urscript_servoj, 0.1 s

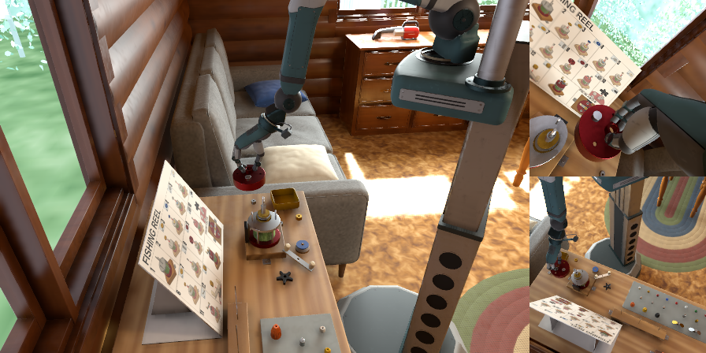R joints -32 60 110 -28 0, 492 293 227, 0 0 -100, 85 53 0, 17, tips 15 31 124, 21 65 126, 3 61 124. Torso joints 961. Base. Camera -72 1126 839, 44 -72 -54, -86 -51 -1
servoj([-0.5657, 1.0555, 1.9244, -0.4852, 0.0037])
rq_move(210)
set_thumb([0.015, 0.031, 0.124])
set_index([0.021, 0.065, 0.126])
set_middle([0.003, 0.061, 0.124])
set_torso([0.961])
set_base([0.000, 0.000, 0.0000])

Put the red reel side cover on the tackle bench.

servoj([-0.4895, 1.1454, 1.8097, -0.4599, 0.0053])
rq_move(249)
set_thumb([0.017, 0.050, 0.118])
set_index([0.020, 0.049, 0.121])
set_middle([0.004, 0.057, 0.123])
set_base([0.000, 0.000, -0.0006])
